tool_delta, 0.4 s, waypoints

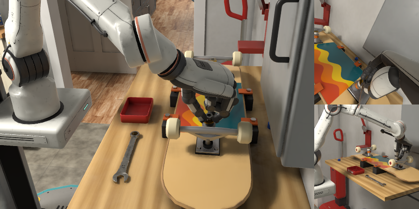R 107 431 696, 9 97 21, 97 -14 22, 7, tips 21 52 176, 34 79 177, 8 81 178, -14 60 80, -31 59 72. Base. Camera 573, -2 50 87, 100 4 0

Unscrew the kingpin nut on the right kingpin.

R499501499500506423493t501519493i497491497m500491496r499502499l501500500
